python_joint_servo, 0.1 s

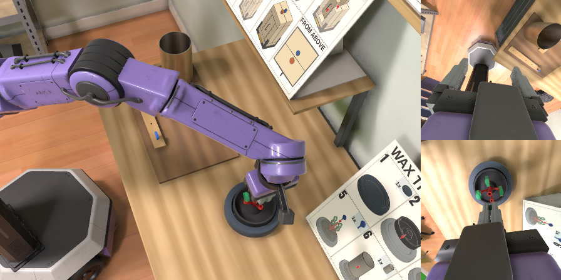R joints 142 47 -44 58 32 -83 -107, 359 -723 133, 5 13 -99, 92 -40 0, 7. L joints 128 5 75 76 94 110 -149, 462 -52 309, 0 0 -100, 0 -100 0, 94. Torso joints 731. Base. Camera -30 -946 1010, 39 39 -84, 71 -71 0
right.servo_j([2.479, 0.828, -0.776, 1.004, 0.551, -1.449, -1.866])
right.gripper.move(0.007)
left.servo_j([2.231, 0.094, 1.313, 1.335, 1.633, 1.911, -2.604])
left.gripper.move(0.094)
torso.move(0.731)
base.move(0.000, 0.000, 0.000)

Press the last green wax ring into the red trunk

right.servo_j([2.459, 0.837, -0.762, 1.004, 0.547, -1.429, -1.874])
right.gripper.move(0.000)
left.servo_j([2.231, 0.094, 1.312, 1.334, 1.633, 1.912, -2.604])
